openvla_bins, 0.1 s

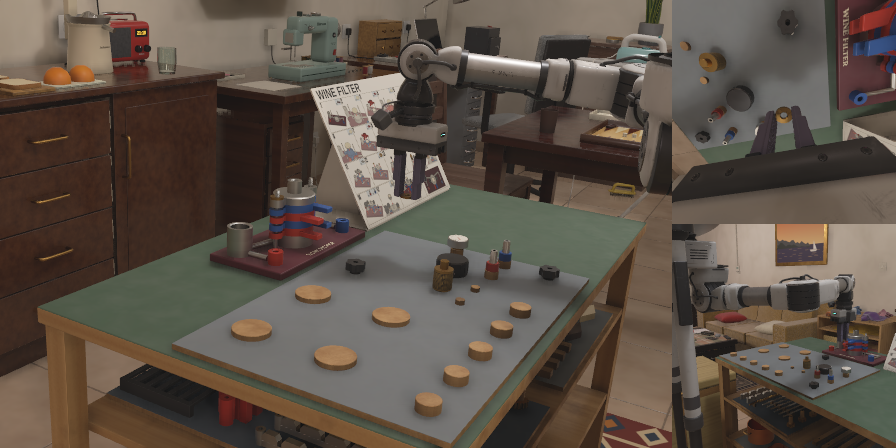R 124 -58 1389, -5 95 30, -86 -19 47, 22. Base. Camera 497, 6 -95 -31

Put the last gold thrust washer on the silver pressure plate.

110 120 136 128 128 128 44 128 128 128
